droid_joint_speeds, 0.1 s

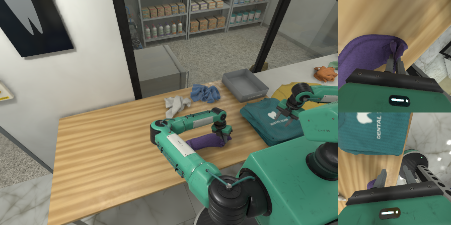R joints 99 76 -101 138 -90 87 -49, 380 -320 221, -1 0 -100, -94 -35 0, 48. L joints 74 17 -100 94 95 -67 19, 460 -53 44, -31 -24 -92, -75 -54 39, 8. Torso joints 677. Base. Camera -24 441 990, 64 -19 -74, -30 -95 -2

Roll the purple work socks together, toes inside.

[0.00, 0.00, 0.00, 0.00, 0.00, 0.00, 0.01, 0.56, -0.19, 0.11, 0.23, -0.25, 0.47, -0.11, -0.52, 1.00, 0.000, 0.000, 0.000, 0.00]
